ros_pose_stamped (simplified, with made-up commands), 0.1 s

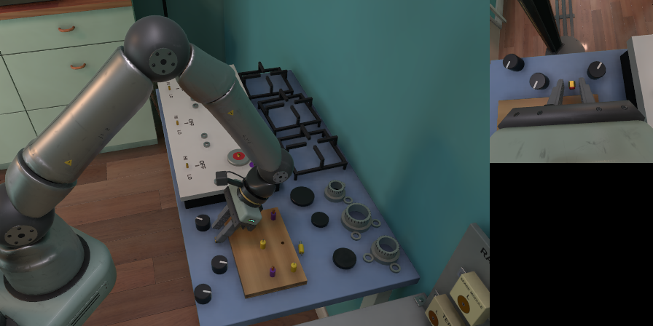R 320 -231 39, -40 42 -82, 73 69 0, 29. Base. Camera -192 -582 854, 63 35 -69, 48 -88 0
pose: {position: {x: 0.3199, y: -0.2312, z: 0.0389}, orientation: {x: -0.376, y: -0.876, z: -0.119, w: 0.278}}
gripper: {position: 0.0289}
base: {forward: 0.0000, left: 0.0000, turn_left: 0.000}

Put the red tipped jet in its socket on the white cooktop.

pose: {position: {x: 0.3199, y: -0.2312, z: 0.0329}, orientation: {x: -0.376, y: -0.876, z: -0.118, w: 0.278}}
